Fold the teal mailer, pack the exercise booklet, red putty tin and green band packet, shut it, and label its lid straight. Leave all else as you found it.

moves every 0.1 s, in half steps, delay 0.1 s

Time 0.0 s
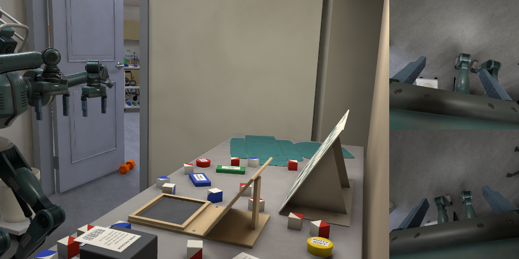C510 R372554613500600501449500414110e305510583 L386565711501600500449500414110e376523785

hold
B501501501
B505503502
B511505504
B517508505
B523511507
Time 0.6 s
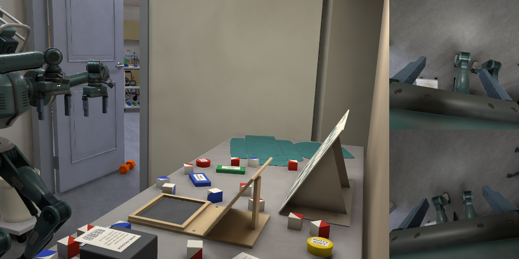C510 R376554614500600501450500413110e311510583 L389565712501600500450500414110e379523786

B528514510
B533517512
B537519513
B542521514
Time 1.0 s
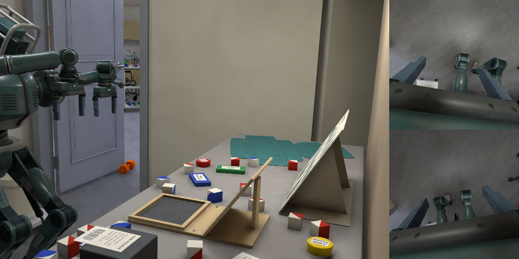C510 R392554616500600501452500412110e329510583 L402565714501600500452501412110e391523788

B546523516
B550526518
B554528519
B557530520
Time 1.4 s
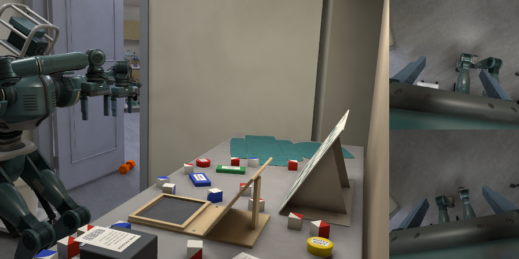C510 R417554621500600501457500410110e357510585 L423565719501600500456500410110e409523793

B560531521
B562532522
B564533523
B566534524
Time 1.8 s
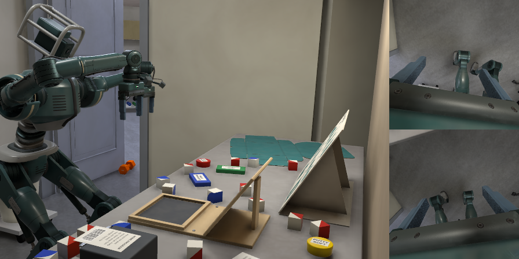C510 R450554628499600500462500407110e393510589 L450565727501600500462500408110e432523800

B567535524
B567535524
B569536524
B569536524
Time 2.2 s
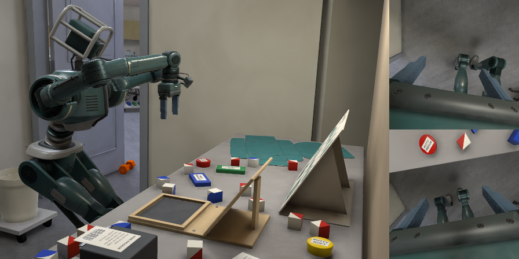C510 R486554639499600500469500405110e432510596 L479565738501600500469500405110e456523809

B567535524
B565534523
B564533522
B563532522
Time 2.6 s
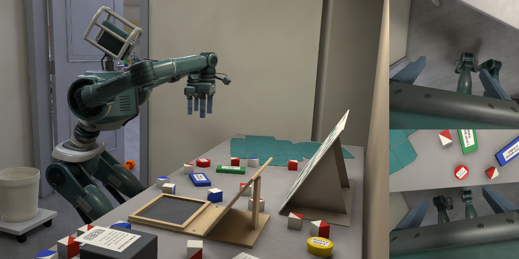C510 R521554653499600500476500403110e470510606 L507565751501600500475500403110e479523820

B560531521
B557529520
B553528519
B549526518
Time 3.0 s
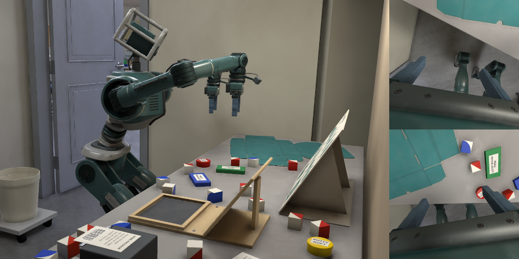C510 R551554667499600500481500402110e502510617 L531565763501600500481500402110e498523831

B545523516
B542521515
B538519513
B533517511
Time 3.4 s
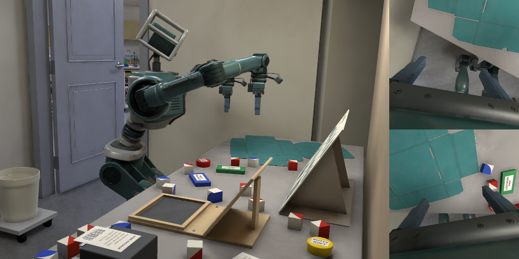C510 R574554678499600500486500401110e526510626 L549565774500600500486500401110e512523840

B527514509
B521511508
B516508506
B511505504
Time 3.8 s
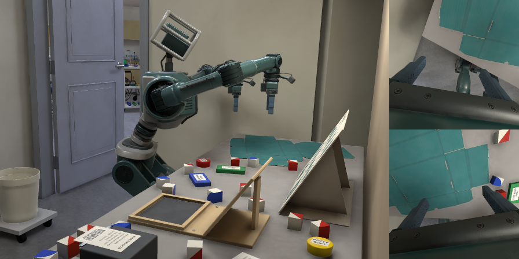C510 R586554686499600500489500401110e538510631 L559565781501600500488500401110e520523845

B506502502
hold
hold
hold
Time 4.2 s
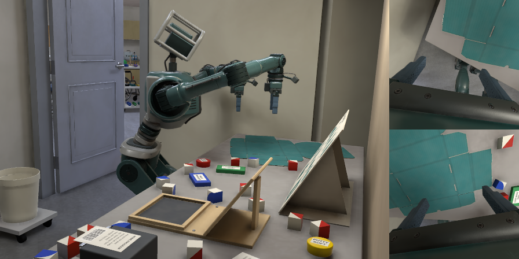C510 R588554687499600500489500401110e540510632 L561565782501600500489500401110e521523845

hold
R482514491500500500460 L501512496500500500460
R460530479500500500460 L503526495500500500460
R438548467500500500460 L505540491500500500460
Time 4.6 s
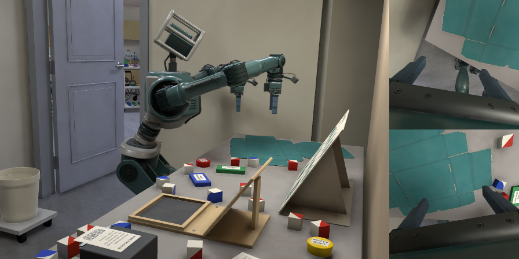C510 R586555686499600500489500401106e538512627 L561567782501600500489500401103e521523845

R424558459500500500460 L505548489500500500460
R418562457500500500460 L503552488500498500460
R418564457500498500460 L503554490500498500460
R418568457500498500460 L504556493500500500460
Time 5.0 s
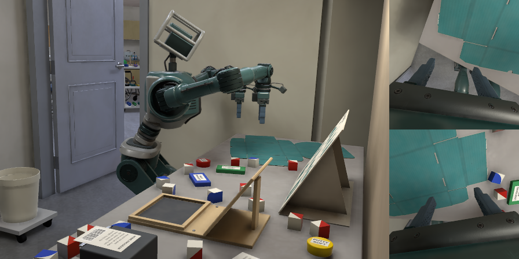C510 R570567678500600500489500401070e529518613 L562577779500600501490501401067e523526844

R422574458499500502460e451528443 L503554495500500500460
R433582465499500502460 L503554497500500500460
R447586473500500500460 L501552496500500500460
R469576483500500500462 L501542498500500500464e504504499
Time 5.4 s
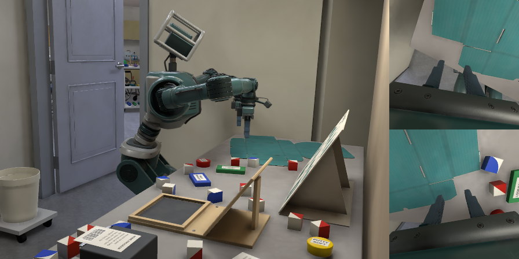C510 R555583670500600500490500401034e521525602 L563588778500600500490500401031e525529844

R486558492 L501530498
R496530499 L500514500
R500510500
hold
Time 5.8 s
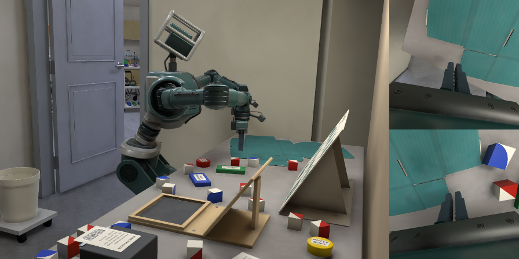C510 R552594668500600500490500401000e520528601 L563594778500600500490500401000e526529844

hold
R500524500500498500500 L500520500
R500548500 L499540498
R500552500 L497544497
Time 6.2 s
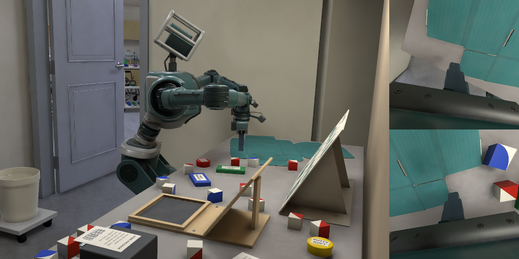C510 R552597668500600500490500400000e521531601 L563596778500600500490500401000e526531843

R501536498 L499534498
R500524500 L500524500
R502516501 L500516500
hold
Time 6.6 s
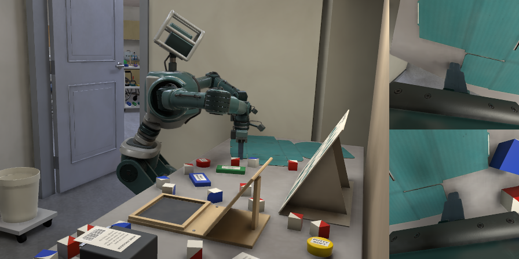C510 R552604668500600500491500400000e521533602 L562603778500600500490500401000e527532843

L500504500
R500506500
hold
R500506500500502500500
R501504504500510500500 L502502494
R500502508500518500500 L501502490
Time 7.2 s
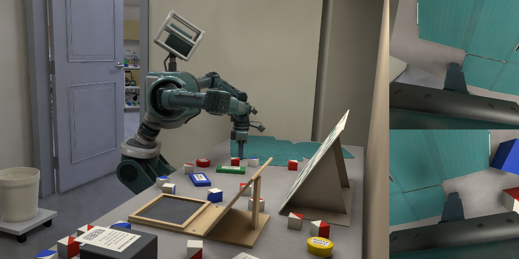C510 R552604668500600500489500401000e522533602 L562603778501600500490500401000e528532843

R501502513502514501500 L502500486
R503500513501506502500 L501500490
R501490511503502513500 L500500494
R501480511506502524500e513486512
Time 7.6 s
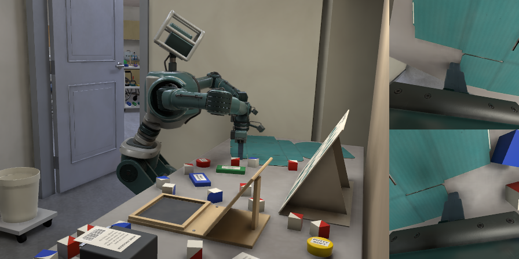C510 R552604670498600499482499402000e524533603 L562603776500600501490501401000e529532842

R501470513508500533500
R502466515510498534500
R504464522508484525500
R505464526505474514500
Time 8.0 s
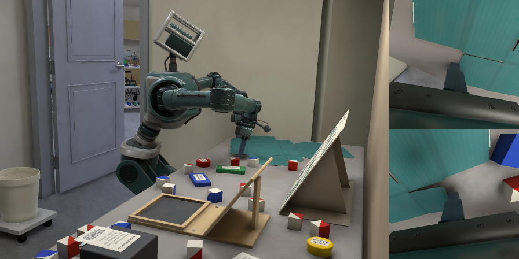C510 R552598671476597503483499401000e528531607 L562603776500600501490501401000e529532842

R504464530503478505500
R504468532
R503476536
R504486540503500497500
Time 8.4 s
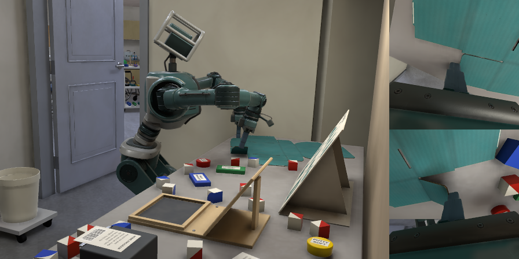C510 R553591676472596500495499400000e532528612 L562603776500600501490501401000e529532842

R503496551502506486500
R503502557501510473500
R506500564499508465500
R507504568499502465500e527476545
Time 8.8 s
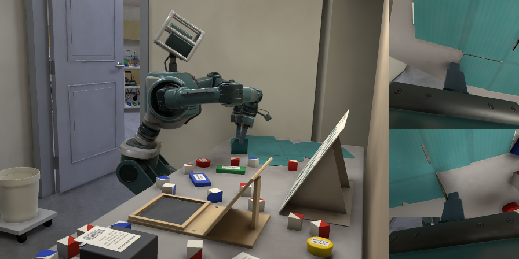C510 R554589686485599501491500400000e536526617 L562603775500600501490501401000e529532842

R507514568498500477500e534482553
R506524564499500487500
R505536551
R504540538
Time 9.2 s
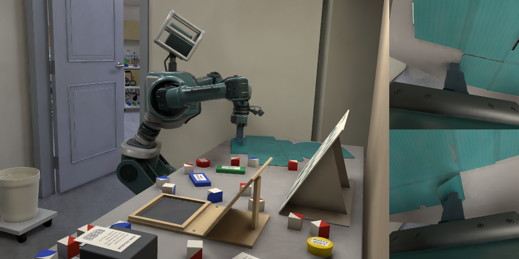C510 R555593699500600499490499400000e543525628 L562603775500600500490500401000e529532842

R503540526
R502536515
R500528506
R501518502
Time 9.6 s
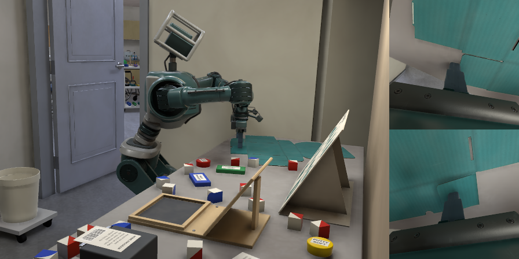C510 R556601704500600500490500400000e545529632 L562603775500600500490500401000e529532842

hold
hold
L499502496499490502500
L498500493499482502500
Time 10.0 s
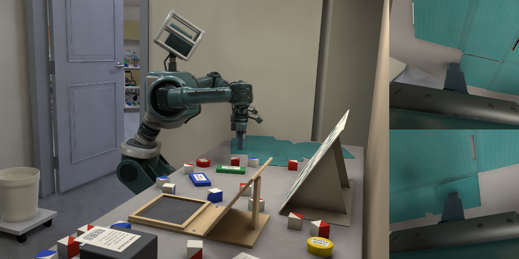C510 R556601704500600500490500400000e545529632 L562603775500600500490500400000e530532841

L500490494500486515500
L500480492499494527500
L501472488499498535500
L500468484499502535500e535482470
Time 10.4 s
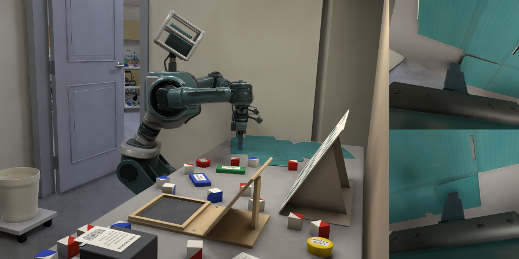C510 R556601704500600500490500401000e545529632 L562600775488599501499501400000e534531839

L500464477498516524500
L501464473496526514500
L500466469497520505500
L500470469498508501500
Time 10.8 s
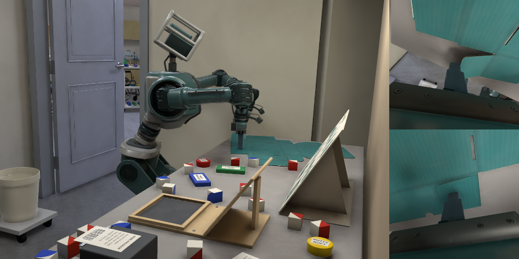C510 R556601704500600500490500401000e545529632 L562593772473596505487501401000e539527833

L499476465
L498486460499500498500
L497496449495494486500
L497502443495490474500
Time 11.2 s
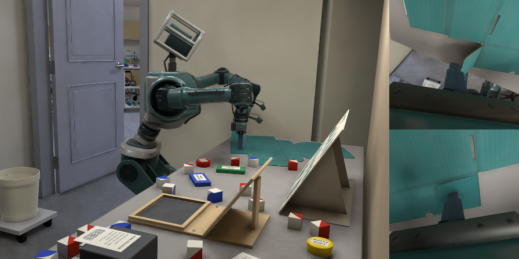C510 R556601704500600500490500401000e545529632 L561588765474597505485501401000e542525829

R500510500 L494502438495492465500e512478480
L494504430495498465500
L495516432496500476500
L496526437497500489500
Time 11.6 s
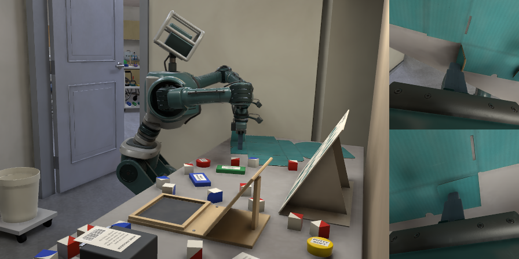C510 R556601704500600500490500401000e545529632 L560589752497600501490500401000e547521823

L497536449499500496500
L498540462
L498540477
L498536485
